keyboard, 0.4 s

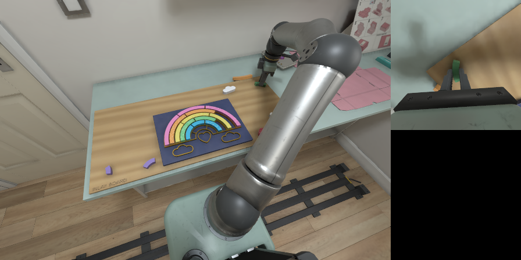R 329 501 642, 0 100 0, -22 0 -98, 16. Base. Head -17 55. Camera 1333, 0 82 57, 100 0 0

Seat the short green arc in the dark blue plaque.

> a12 r35 s14 e6 x16
